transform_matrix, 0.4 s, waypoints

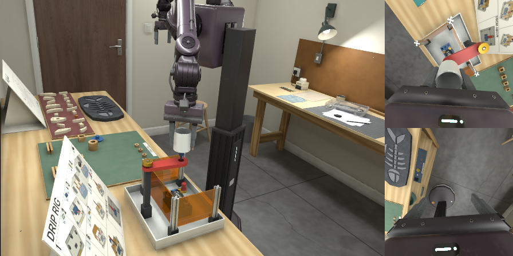R 504 -183 393, 0 0 -100, 0 -100 0, 110. L -276 635 254, -1 0 -100, 87 48 -1, 51. Base. Camera -758 1318 655, 51 -77 -39, -81 -58 8
right matrix: 1.000 0.000 -0.002 0.504 0.000 -1.000 -0.001 -0.183 -0.002 0.001 -1.000 0.393; gripper: 0.110
left matrix: -0.485 0.875 -0.009 -0.276 0.875 0.485 0.004 0.635 0.008 -0.006 -1.000 0.254; gripper: 0.051
base: 0.000 0.000 0.000

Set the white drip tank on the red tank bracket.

right matrix: 1.000 0.000 -0.003 0.504 0.000 -1.000 0.000 -0.183 -0.003 0.000 -1.000 0.393
left matrix: -0.485 0.874 -0.010 -0.276 0.875 0.485 0.004 0.635 0.008 -0.006 -1.000 0.246; gripper: 0.045
